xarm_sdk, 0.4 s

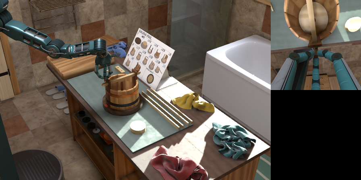R 500 -376 1097, 0 0 -100, -62 -79 0, 9, tips 0 -12 151, 11 6 151, -12 7 151. Base. Camera -310 -1923 2184, 46 69 -56, 83 -56 -1
arm.set_servo_cartesian([500.5, -376.2, 1097.3, 179.9, 0.2, -38.2])
arm.set_gripper_position(52)
arm.move_thumb(0.0, -12.4, 151.5)
arm.move_index(11.1, 6.4, 151.4)
arm.move_middle(-11.6, 6.7, 151.2)
base.move(0.0, 0.0, 0.0)

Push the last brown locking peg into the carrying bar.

arm.set_servo_cartesian([502.1, -375.8, 1087.7, 180.5, -0.5, -38.2])
arm.set_gripper_position(0)
arm.move_thumb(0.0, -7.0, 149.4)
arm.move_index(3.9, 1.3, 147.4)
arm.move_middle(-5.4, 1.6, 148.0)
base.move(0.2, 0.0, 0.0)
